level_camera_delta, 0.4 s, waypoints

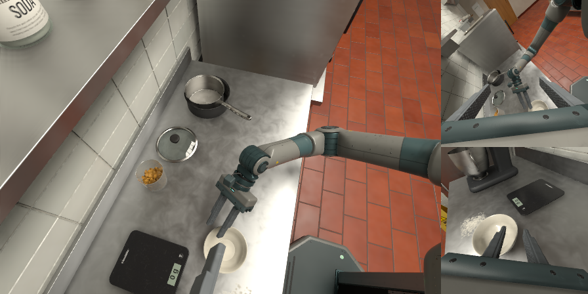R -24 750 121, -45 65 -62, -61 29 74, 44. L 42 353 -17, 25 53 81, 75 43 -51, 128. Camera 833, -1 87 49, 100 1 0

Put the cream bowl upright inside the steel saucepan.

R487531482500500500500 L500500500
